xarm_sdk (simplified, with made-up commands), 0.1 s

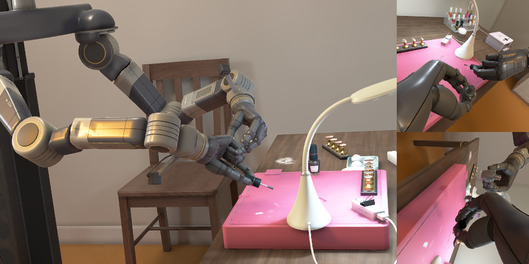R 709 -29 814, 68 38 -63, -49 87 1, 11, tips 15 34 124, 24 59 125, 6 62 125, -10 43 56, -22 41 51. L 615 84 855, -8 -80 -60, -100 8 3, 22, tips 13 -26 124, 23 -65 127, 5 -61 126, -10 -43 56, -22 -42 51. Camera 1463 -1200 1226, -58 78 -21, 81 58 -10
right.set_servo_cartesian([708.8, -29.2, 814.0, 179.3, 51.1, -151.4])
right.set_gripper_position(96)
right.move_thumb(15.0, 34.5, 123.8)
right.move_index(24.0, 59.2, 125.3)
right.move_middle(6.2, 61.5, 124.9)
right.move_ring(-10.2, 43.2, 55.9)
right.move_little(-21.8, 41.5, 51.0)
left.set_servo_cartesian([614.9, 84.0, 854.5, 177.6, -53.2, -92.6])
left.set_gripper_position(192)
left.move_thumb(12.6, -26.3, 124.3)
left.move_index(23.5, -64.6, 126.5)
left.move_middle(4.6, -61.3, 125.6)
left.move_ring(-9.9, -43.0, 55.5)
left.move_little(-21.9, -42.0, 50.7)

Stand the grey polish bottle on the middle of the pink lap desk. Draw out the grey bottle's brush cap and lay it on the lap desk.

right.set_servo_cartesian([719.8, -28.3, 793.8, 179.4, 54.2, -151.3])
right.set_gripper_position(0)
right.move_thumb(18.0, 54.5, 116.8)
right.move_index(22.0, 48.2, 121.3)
right.move_middle(5.7, 51.4, 120.2)
right.move_ring(-10.4, 43.5, 55.8)
right.move_little(-21.4, 41.5, 51.0)
left.set_servo_cartesian([653.7, 84.5, 847.6, 177.4, -52.7, -77.5])
left.set_gripper_position(58)
left.move_thumb(18.3, -60.3, 111.3)
left.move_index(21.0, -43.7, 119.1)
left.move_middle(5.3, -45.5, 118.2)
left.move_ring(-10.0, -43.2, 55.2)
left.move_little(-21.6, -42.0, 50.8)
